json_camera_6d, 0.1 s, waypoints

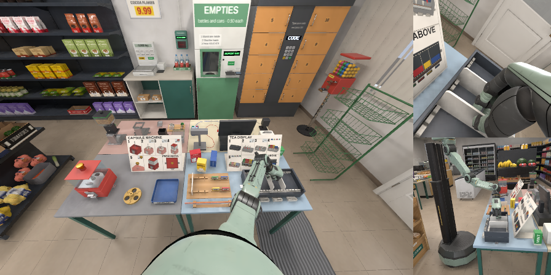R 446 280 976, 2 72 69, 100 -3 0, 0, tips 19 46 148, 31 64 149, 8 64 149, -14 52 68. Base. Head 6 43. Camera 975, 0 -73 -68
{"arm": {"position": [0.446, 0.280, 0.976], "rotation": [-0.028, -0.691, 0.722, 0.999, -0.035, 0.005], "gripper": 0.000, "thumb": [0.019, 0.046, 0.148], "index": [0.031, 0.064, 0.149], "middle": [0.008, 0.064, 0.149], "ring": [-0.014, 0.052, 0.068]}, "base": [0.000, 0.000, 0.000], "head": [0.099, 0.752]}

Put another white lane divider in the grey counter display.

{"arm": {"position": [0.446, 0.285, 0.981], "rotation": [-0.032, -0.692, 0.721, 0.999, -0.039, 0.007], "gripper": 0.000, "thumb": [0.020, 0.063, 0.142], "index": [0.029, 0.056, 0.146], "middle": [0.007, 0.056, 0.145], "ring": [-0.014, 0.051, 0.068]}, "base": [0.000, 0.000, 0.001], "head": [0.099, 0.754]}
